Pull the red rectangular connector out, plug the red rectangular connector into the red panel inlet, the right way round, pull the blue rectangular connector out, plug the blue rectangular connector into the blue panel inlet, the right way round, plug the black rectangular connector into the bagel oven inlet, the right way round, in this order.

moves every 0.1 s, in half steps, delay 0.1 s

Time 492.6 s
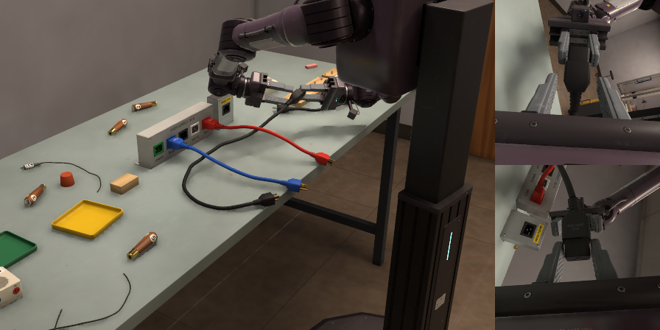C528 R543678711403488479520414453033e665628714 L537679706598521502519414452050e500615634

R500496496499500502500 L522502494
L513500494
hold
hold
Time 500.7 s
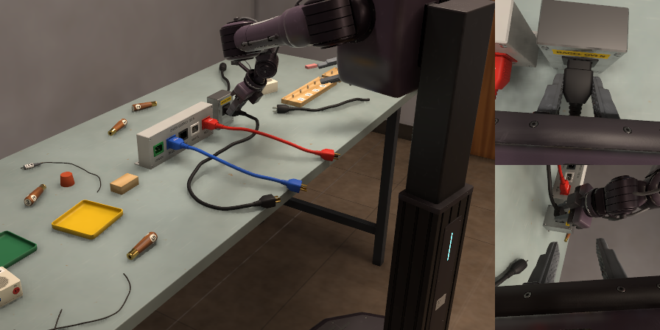C528 R559667722403522487481404481046e678596716 L490699723451582530554501584033e500615633

L466492517504498506500
L462492520506496507500
L459492523
L463490518505496509500
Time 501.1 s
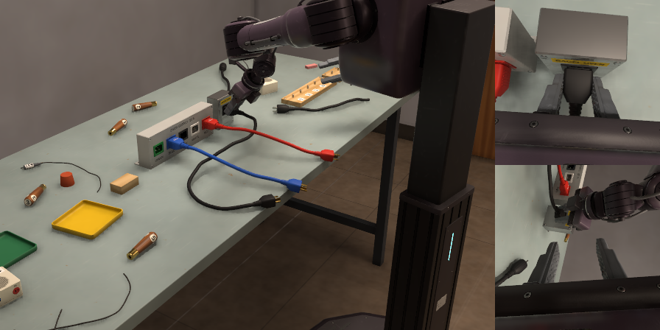C528 R559667722403522487481404481046e678596716 L489699723451582530554501584033e501615634

hold
L471492512504498506500
R495502502 L481494505503498503500
L494496500501496503500
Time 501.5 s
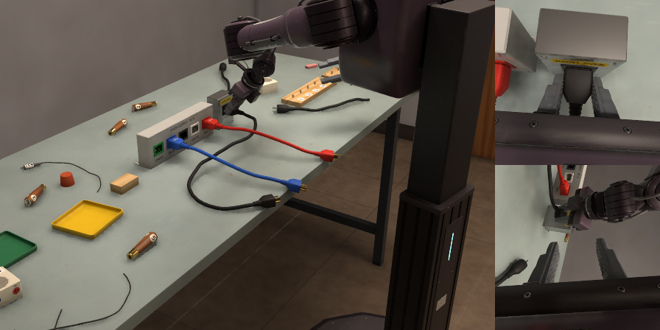C528 R559667722403522487481404481046e678596716 L489699723452582530554502584033e501615634

L503498493500496500500e503496503
L504498491
hold
hold
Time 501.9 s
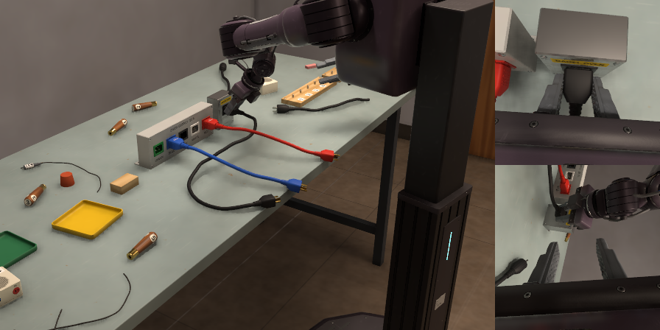C528 R558667723403522487480404482046e677596716 L489699723451582530554501584033e500615634

hold
L502496494500500500500 B500500500
L502496494
hold
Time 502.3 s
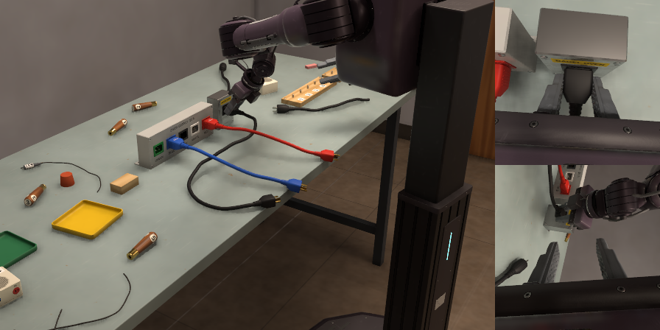C528 R558667723403522487480404482046e678595716 L489699723452582530554501584033e500615633

hold
L501498496500500500500
hold
hold
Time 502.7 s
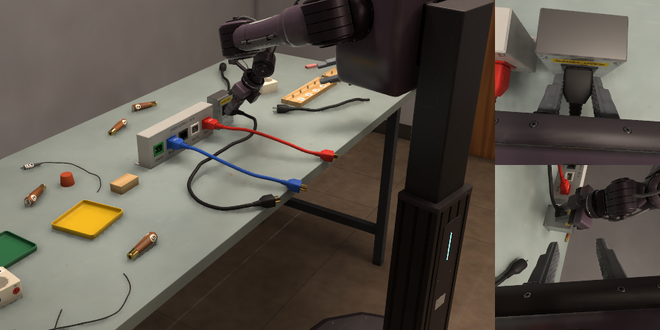C528 R558667723403522487480404482046e678595716 L489699723452582530554501584033e500615633

hold
L501498496500500500513
hold
hold
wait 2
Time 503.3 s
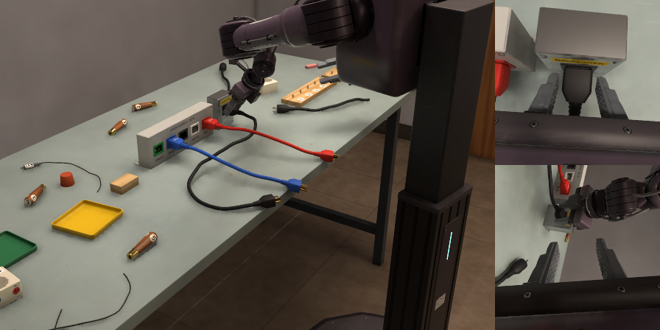C528 R559667723403522487481404482046e678595716 L489699723452582530554501584046e500615633

L503482493497500501500
L511458487495504502500
L517438483491510505500
L520430482489516506500
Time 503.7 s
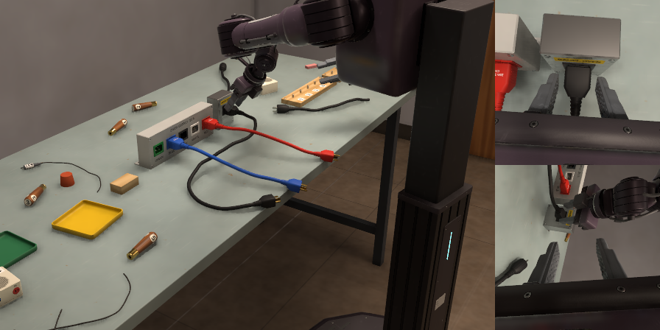C528 R558667723403522487480404482046e678595716 L491693722451582529556504583046e499613633

L522432483486520508500e491468505
L524440483486524509500e496464509
L522452483486524509500
L517462485486520508500
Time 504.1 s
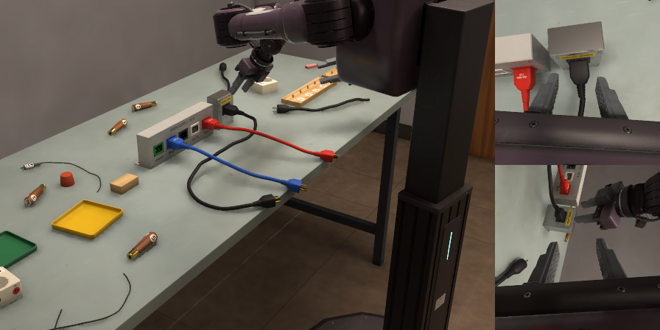C528 R558667723403522487481404482046e678595716 L496679719451582529569516571046e496607633

L511476489492512503500
L505490493
hold
hold
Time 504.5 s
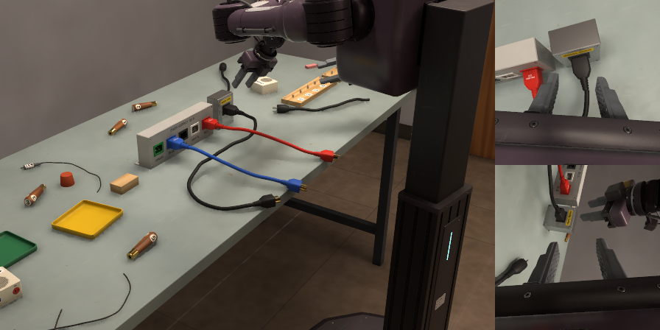C528 R558667723403522487480404482046e677595716 L498675717451582529573521565046e496604634

hold
hold
hold
hold
